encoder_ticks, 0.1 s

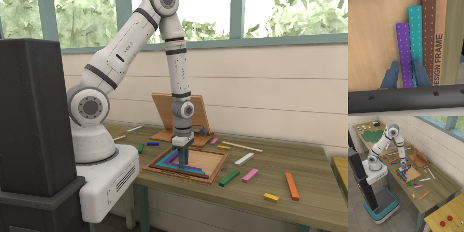R joints 45 35 138 -2 7 59, 301 -246 35, 0 -1 -100, -98 21 0, 27. Torso joints 565. Base. Camera -539 -412 440, 94 23 -24, 23 -97 -2
2566,2447,3618,2023,2123,2717,27,565,0,0,2048

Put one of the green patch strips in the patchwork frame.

2572,2420,3615,2031,2158,2663,27,565,0,0,2048
